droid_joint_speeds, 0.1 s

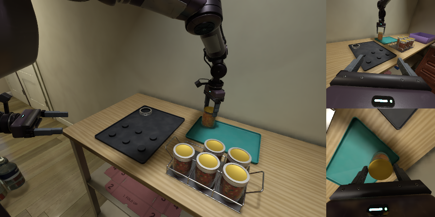R joints 52 74 -86 40 -60 17 -30, 333 -703 96, 0 0 -100, 100 2 0, 76. L joints 37 48 -110 110 16 18 30, 249 -62 155, 12 -98 -17, -99 -12 0, 100. Torso joints 929. Base. Camera -285 -307 476, 85 -20 -48, -22 -98 3

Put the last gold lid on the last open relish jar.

[0.19, -0.05, -0.33, -0.10, 0.03, 0.17, -1.41, 0.31, 0.00, 0.00, 0.00, 0.00, 0.00, 0.00, 0.00, 0.09, 0.000, 0.000, 0.000, 0.00]
